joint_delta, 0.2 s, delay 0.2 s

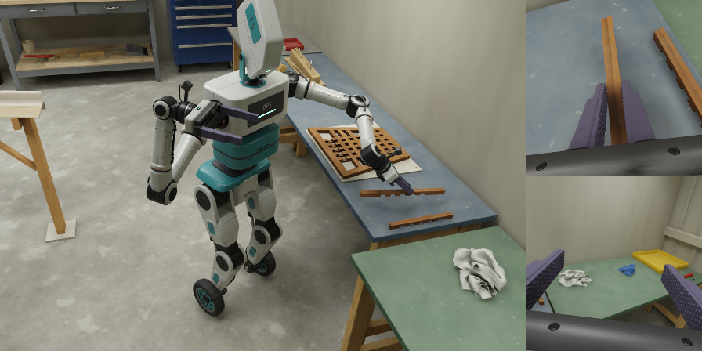R joints 34 56 46 128 -87 89 11, 391 -354 492, 90 43 -7, 43 -90 -1, 128. L joints 79 30 -91 79 -145 91 103, 655 315 68, 48 57 -66, 77 -64 0, 19. Torso joints 383. Base. Camera 1180 -1145 1130, -54 60 -58, 72 69 4

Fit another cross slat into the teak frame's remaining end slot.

L522546502625500452421481 B500500500
